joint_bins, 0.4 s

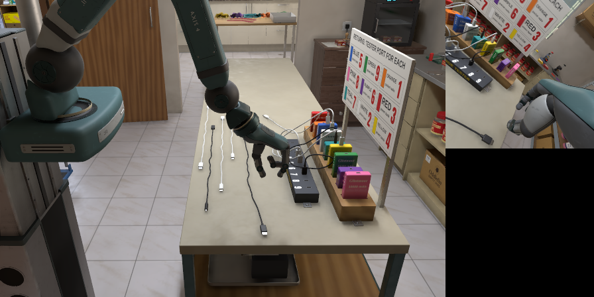R joints 1 34 129 -22 0, 537 10 170, 3 0 -100, 100 -2 3, 15, tips 15 26 124, 15 68 125, 7 43 74. Torso joints 800. Base. Camera 441 -782 639, -3 89 -45, 100 2 -1

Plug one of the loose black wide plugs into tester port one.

134 172 120 96 114 38 128 128 128 128 128 128 128 128 128 128 128 128 128
